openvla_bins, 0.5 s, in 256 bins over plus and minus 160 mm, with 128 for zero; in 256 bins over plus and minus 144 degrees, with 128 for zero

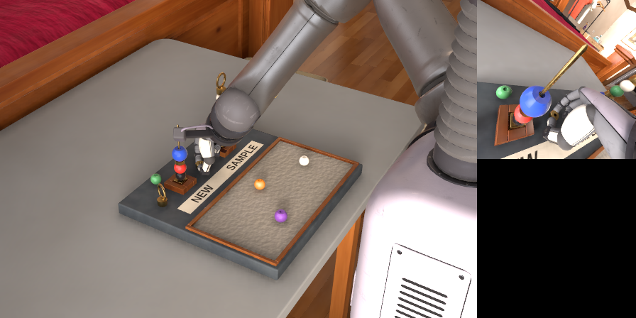R -67 15 1194, -19 83 52, -21 -56 80, 4, tips 15 26 90, 16 48 92, 5 36 58, -8 34 52. Base. Camera 713, 1 -82 -57

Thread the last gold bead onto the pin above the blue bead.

126 89 82 128 128 128 0 128 128 128 128 128 128 128 128 127 128 128 126 128 128 128
